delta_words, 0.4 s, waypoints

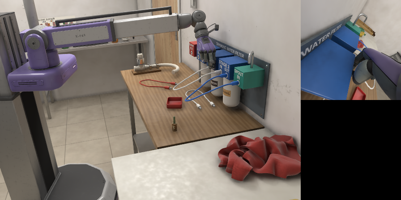R 260 419 1286, 9 100 1, 13 0 -99, 1, tips 9 44 117, 22 59 122, 6 62 123, -8 29 64, -17 31 57. Base. Camera 1415, -3 41 91, 100 6 0

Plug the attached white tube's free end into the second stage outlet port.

R near 1 tipaway 0 close 1t514537471i496473487m498471482r500500499l500500501 B500500500
